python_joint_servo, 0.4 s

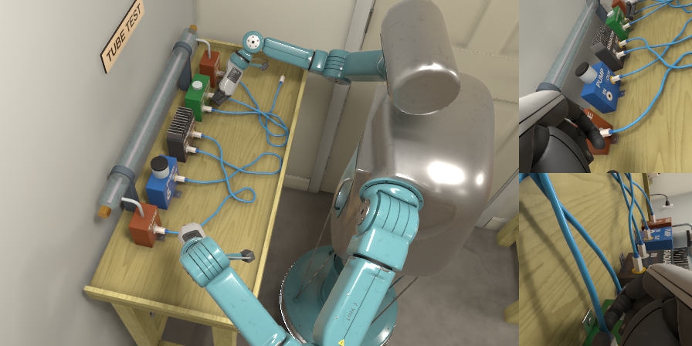R joints 44 31 -21 71 76 -70 -104, 605 -255 32, 57 6 -82, -10 99 0, 0, tips 19 36 106, 19 55 108, 6 44 71. L joints 19 67 4 118 88 -80 -18, 413 342 177, 0 0 -100, -69 72 0, 15, tips 17 -26 107, 17 -69 107, 6 -43 74. Torso joints 329. Base. Camera 195 726 1108, 14 -56 -81, -95 -31 5
right.servo_j([0.762, 0.533, -0.359, 1.234, 1.326, -1.224, -1.822])
right.gripper.move(0.000)
right.move_thumb(0.019, 0.036, 0.106)
right.move_index(0.019, 0.055, 0.108)
right.move_middle(0.006, 0.044, 0.071)
left.servo_j([0.323, 1.162, 0.071, 2.059, 1.542, -1.394, -0.315])
left.gripper.move(0.015)
left.move_thumb(0.017, -0.026, 0.107)
left.move_index(0.017, -0.069, 0.107)
left.move_middle(0.006, -0.043, 0.074)
torso.move(0.329)
base.move(0.000, 0.000, 0.000)

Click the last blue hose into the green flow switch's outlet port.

right.servo_j([0.807, 0.510, -0.365, 1.166, 1.323, -1.218, -1.851])
right.move_thumb(0.019, 0.050, 0.098)
right.move_index(0.022, 0.040, 0.099)
right.move_middle(0.007, 0.044, 0.065)
left.servo_j([0.340, 1.159, 0.053, 2.049, 1.539, -1.395, -0.318])
left.move_thumb(0.017, -0.025, 0.107)
left.move_index(0.017, -0.068, 0.107)
left.move_middle(0.006, -0.044, 0.074)
